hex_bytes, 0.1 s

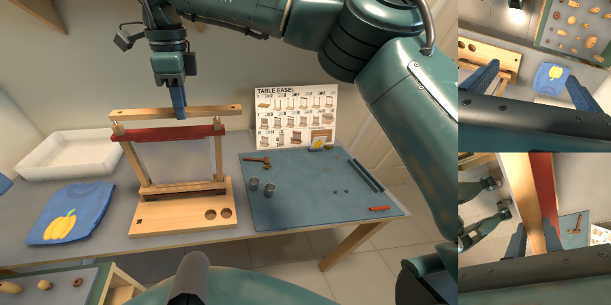R -108 186 358, 0 100 -1, -9 1 100, 27. L -340 166 122, 0 100 0, -99 0 -17, 110. Base. Camera 575, 0 66 75, 100 0 0

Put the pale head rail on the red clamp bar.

8778597DA800800800FD5800800800800800800000800800800
